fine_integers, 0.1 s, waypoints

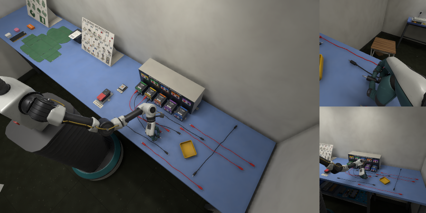R 280 -669 43, 1 -49 -87, -100 -3 1, 0, tips 18 35 106, 19 57 108, 7 43 67, -10 40 60, -21 40 54. Base. Camera -44 -896 1207, 41 25 -87, 48 -88 -3
28045,-66857,4333,19675,-19049,5026,0,1758,3539,10573,1912,5657,10786,670,4349,6747,-952,4029,6048,-2094,3977,5446,0,0,0

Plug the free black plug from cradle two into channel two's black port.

31341,-65944,8923,20717,-17260,6627,0,1978,5073,9707,2196,4118,9845,670,4349,6447,-952,4029,5748,-2094,4077,5246,1,-1,-3
